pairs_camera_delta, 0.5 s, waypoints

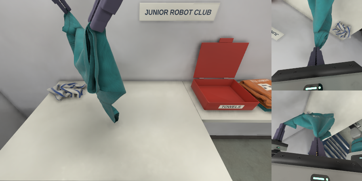R -71 -129 219, -61 47 64, 39 88 -28, 3. L -236 -277 390, 6 14 99, -76 65 -5, 2. Base. Head 0 40. Camera 1250, 0 -76 -64

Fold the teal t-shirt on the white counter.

R: position x=-45 y=+15 z=-13 rotation rx=-13.5 ry=+0.2 rz=+10.7 grip=+2 | L: position x=+1 y=-14 z=+18 rotation rx=+4.4 ry=-0.7 rz=+12.4 grip=-2 | base forward=+0 left=+0 turn_left=+0.0 | head pan=-0.1 tilt=+0.0
